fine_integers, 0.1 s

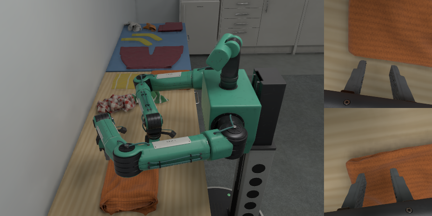R 387 44 899, -1 1 -100, 0 100 1, 41. L 623 42 899, 0 0 -100, 0 100 0, 40. Base. Camera 302 1088 1896, 3 -82 -57, -100 -2 -3
38677,4403,89915,-30,-31340,-87,4080,62299,4212,89936,-55,31408,-4,3968,0,0,0

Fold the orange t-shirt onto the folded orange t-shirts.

38830,1471,87244,-30,-31330,-89,3909,62353,1264,87241,-52,31378,-52,3968,1,-15,3
